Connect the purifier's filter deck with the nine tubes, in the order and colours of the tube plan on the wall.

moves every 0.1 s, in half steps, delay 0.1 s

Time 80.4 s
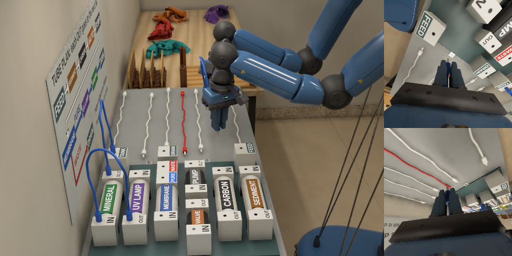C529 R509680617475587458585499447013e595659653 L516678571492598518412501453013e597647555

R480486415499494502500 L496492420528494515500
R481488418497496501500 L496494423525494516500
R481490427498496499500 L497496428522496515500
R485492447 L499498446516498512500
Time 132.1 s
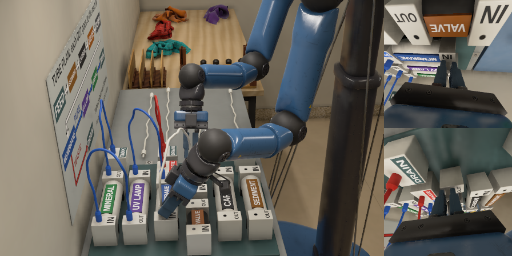C529 R496691552494586450600504495013e550658640 L479691492447584508484499401013e562664544

R497530497507538498500 L500532500502464492500
R497530497507538498500 L500532500505462491500
R497532497507534498500 L500532500505466491500
R495532496507508498500 L501532498502494492500
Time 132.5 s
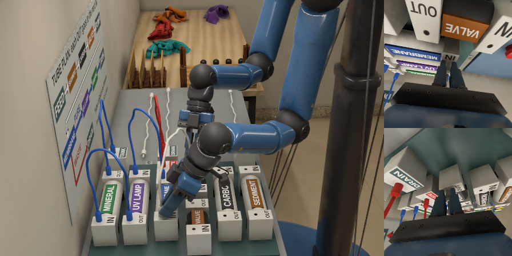C529 R496691552481586453595504468013e554659640 L479691493447584493511499401014e564666549

R494532498507480498500 L501532496502522492500
R492532498507466498500 L502532494503534490500
R492532498509462498500 L502534494503536490500
R492532498509464498500 L502534494503536490500
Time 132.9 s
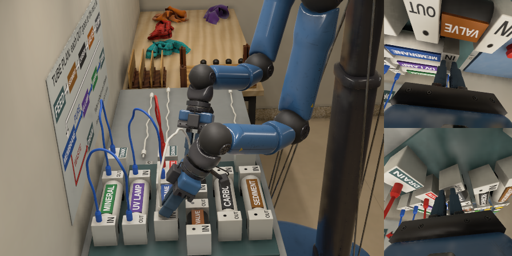C529 R496691552486586451598504479014e552659640 L479691492446584499499499400013e563665547

R492532498508466500500 L502532494501534490500
R494520498506478502500 L501520496500522492500
R496508499504492499500 L501510498502508494500
R498500499 L500502500501502496500
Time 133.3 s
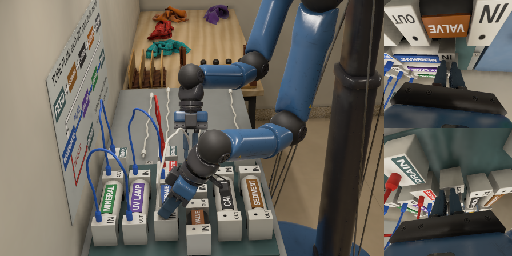C529 R496691552498586449600504502013e549657639 L479691492448585512477499403013e560664542

R499494498502500501500 L500496500501500498500
R499494498499500502500 L500494500
hold
hold
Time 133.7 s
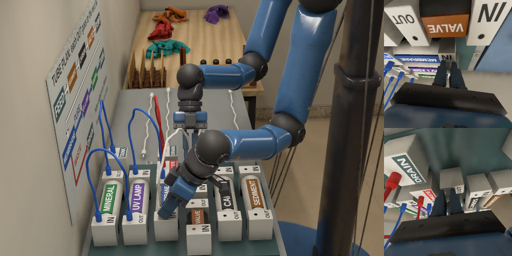C529 R496691552498587451600503502013e549657639 L479691492449585512477500403013e560664542

R499494498498500501516 L501494498499502502516
hold
hold
hold
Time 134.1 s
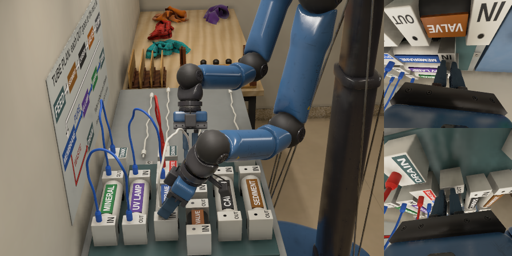C529 R496691552498587451600503502013e549657639 L479691492449585513476500403013e560664542

hold
hold
R500498506 L506500500
R500494515 L515494498
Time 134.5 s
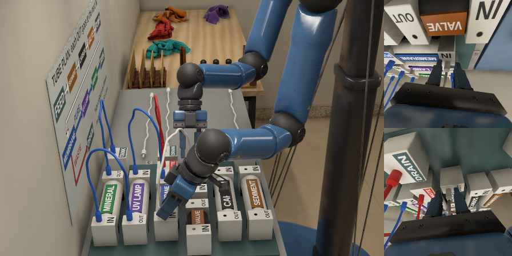C529 R495690552498586450600504502029e549657639 L479690492448585512476499403029e560663542

R502486532502500501500 L529486502
R503476551505502504500 L546480506501500498500
R499474570512504508500 L558476524499504498500
R494476583520506510500 L562474546495506496500
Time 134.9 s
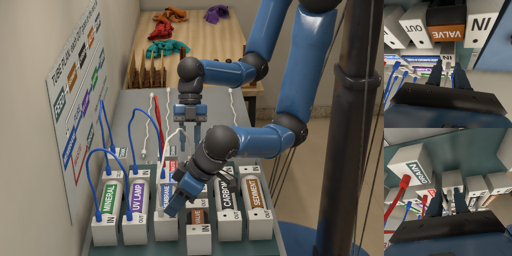C529 R495686560496588452600506501029e551660644 L487687493449585512475499403029e565665545

R487482592525506513500 L561478566493510494500
R480492596529506514500 L556484582492512492500
R475502599532508513500 L548492590490514491500
R471508600532508511500 L541496594486518490500
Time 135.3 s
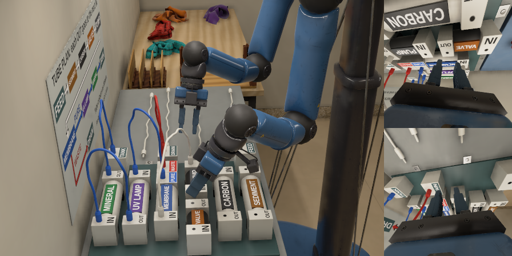C529 R492683581485594471599516499029e553662649 L500682508454588511468495405029e574668557

R467516597533506509500 L532500594485522488500
R465520596533506507500 L524502594482524489500
R465520596535506508500 L519502588480526488500
R465522596536504506500 L513502580478526490500
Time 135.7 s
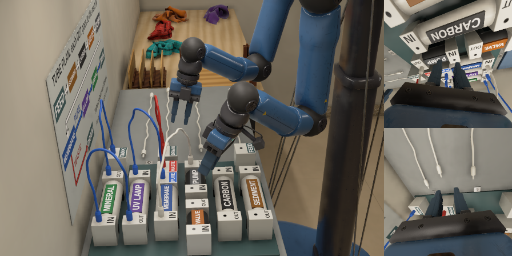C529 R486686600478597492598522498029e554663651 L506682526462592506454487412029e582669566

R466522594534504503500 L507502574478526490500
R466520594534504503500 L502502569477526492500
R467520597535506501500 L499500564477526494500
R468518595535506499500 L496500561476528496500
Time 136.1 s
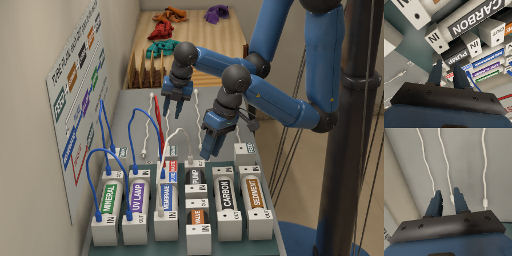C529 R477691624475595521597525502029e553663655 L508683545470595495435475429029e592668567

R468516595535504499500 L492498558476528496500
R469514597534504497500 L489496555476526498500
R469514597535504495500 L485494554475524499500
R469512597535504493500 L481490555475526501500
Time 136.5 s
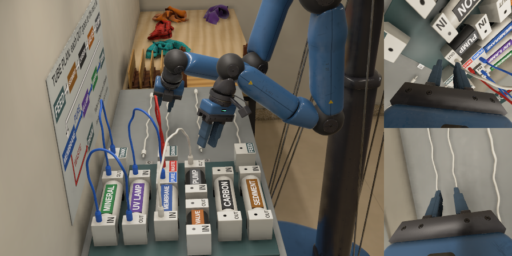C529 R471695645479586546597522504029e550663657 L506682558470594482421465449029e592668563

R471510598535504493500 L476486558476526504500
R471506598534504491500 L473484559476526504500
R471506598534504491500 L467480559476526506500
R473506598532504488500 L456474563477524508500
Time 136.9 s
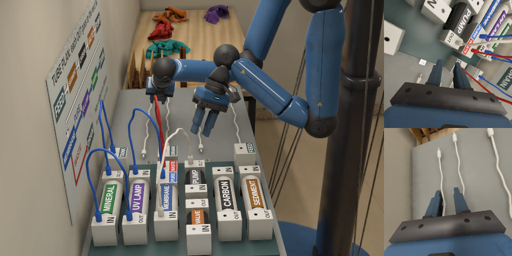C529 R465697664485575565599515506029e546662658 L502679569464589472415456471029e587668562

R474506595530504488500 L449470565479522509500
R474504588530504488500 L447468564483520508500
R478502573525504490500 L455470552488516507500
R486502550517502492500 L468478535492512506500
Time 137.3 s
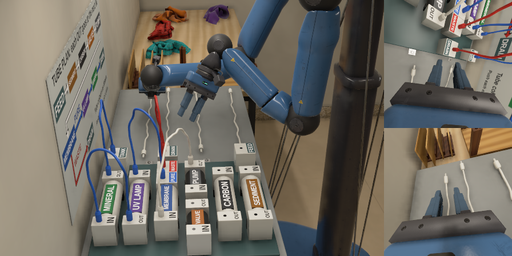C529 R459698688495556583600503504029e537658661 L489672585452580465415447495029e572668569

R493502527509500496500 L482488520495506503500
R497500510 L494496507498502501500
hold
R500498500500500500500 L502500499
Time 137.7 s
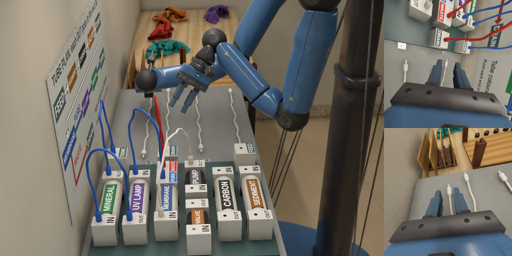C529 R457698693497551586600500504029e536658662 L486670589449578463416446501029e570668571

hold
R500500500
hold
R500508508500502500500
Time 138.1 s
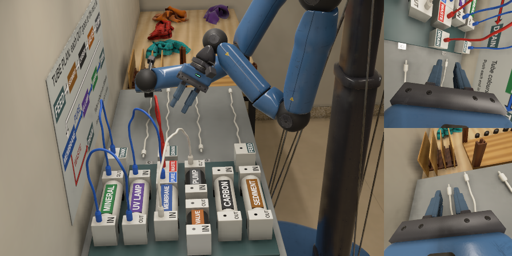C529 R457698693497551586600500504029e536658662 L486670588449578464416446501029e570668571

R499518518502504501500
R498528529
R499536535502502501500
R499536533
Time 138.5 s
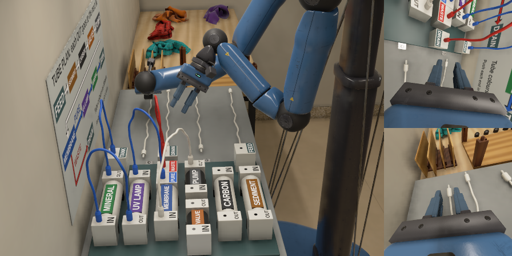C529 R457702697498550586600500502029e534657663 L486670588449578464416446501029e570668571

R499528525
R500518515
R500510506500500500500
R501504502
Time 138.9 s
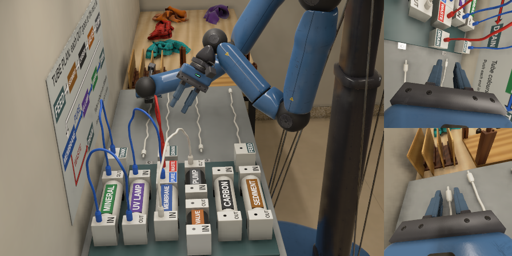C529 R457709703499550587600500501029e533656664 L486670588449578464416446501029e570668571

hold
R500500500500500500471
hold
R500498500
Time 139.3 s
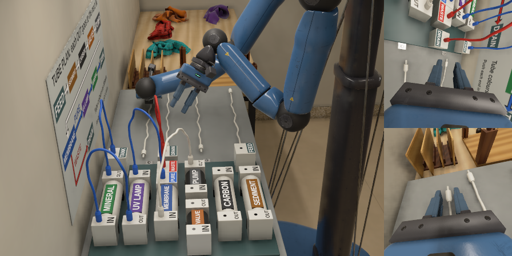C529 R457709703499550587600500501029e532656664 L486670588449578464416446501029e570668571

hold
hold
hold
hold
R500492500
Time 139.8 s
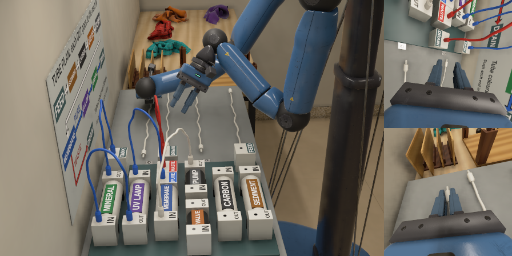C529 R457709703499550587600500501013e532656664 L486670588449578464416446501029e570668571

R500484500498500501500
R500478500495502505500
R500474500492504508500
R502476499486506513500
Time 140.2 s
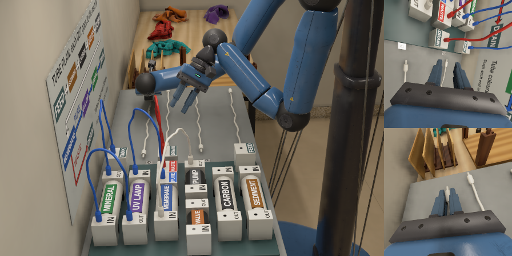C529 R456705703499552585600503500013e534657665 L486670588449578464416446501029e570668571

R503480497481508518500
R501484496478508521500
R502488494475510522500
R502486494475510524500
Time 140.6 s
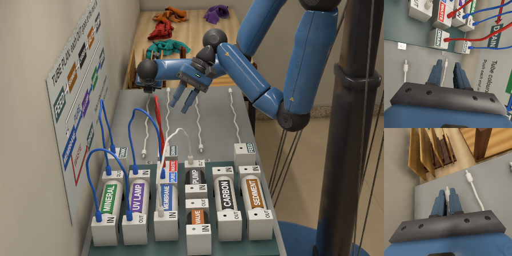C529 R457701702495564576598516493013e538659667 L486670588449578464416446501029e570668571

R501486496475510522500
R501486496475510522500
R501488496475510522500
R502488494475508522500
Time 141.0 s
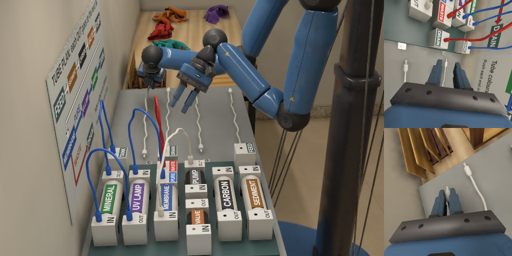C529 R457698701487578561592532479013e544662670 L486670588449578464416446501029e570668571

R502486494475508522500
R502486494475510522500
R501488496475510522500
R501488496475510522500
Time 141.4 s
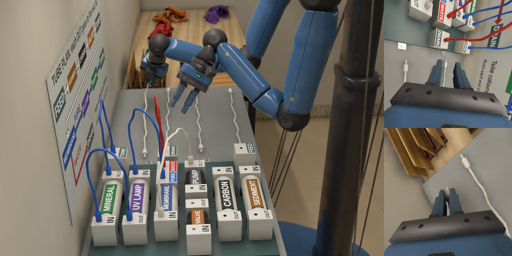C529 R457696700478585549585541467013e548663671 L486670588449578464416446501029e570668571

R502486494473510522500 L500500500
R501486488472508517500 L493504502501498498500
R501488482470506512500 L486512505499496496500
R501490475467504506500 L477524508498494491500
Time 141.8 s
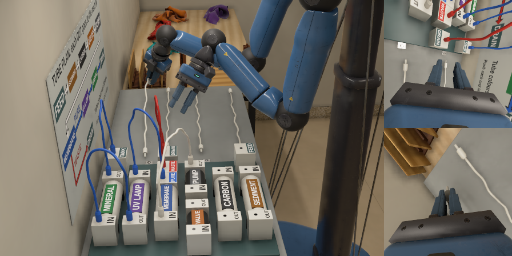C529 R458692697467590529575544451013e552665674 L485671589451579463415447499029e569668572

R500490471466502501500 L467532514497494487500
R500490469465502501500 L460536516498492485500
R501490467465502501500 L458538516498490483500
R501490467465500501500 L458540516497490482500
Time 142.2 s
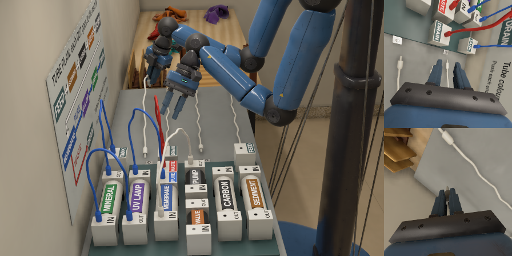C529 R458690690466594506574530439013e551664676 L476679592463583458410457495029e559665578

R501488467465500501500 L458540517496492484500
R500488469465502501500 L458540517498492485500
R500490469465502501500 L458538516498490485500
R500492469467502499500 L460536516498490485500
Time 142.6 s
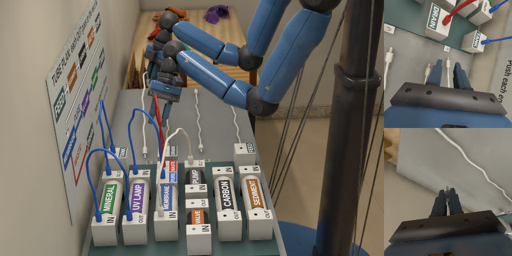C529 R458688684466592484573515433013e550664678 L468687595475585454406467490029e550661582

R501490473469502500500 L465534515500492485500
R501492480477500500500 L475524510499494489500
R502496486485500500500 L486514506
L493506502501500498500
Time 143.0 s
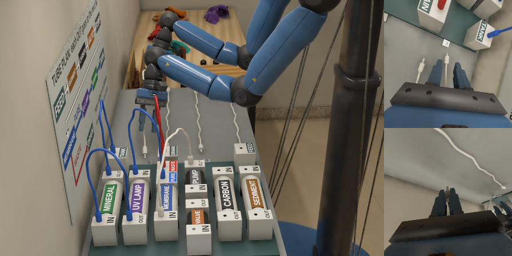C529 R458686678466587465572501431013e550664679 L461694598486586452404476485029e538655588

R501498498498500501500
hold
hold
L499510496500496500500
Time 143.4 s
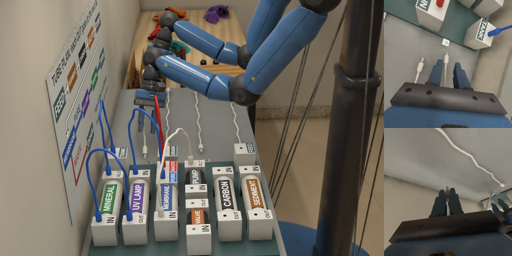C529 R458686678465586464572500431013e550664680 L460695598487587452404477485029e537654588

L499522489500494500500
L497534481500496500500
L496542476500496500500
L497540481
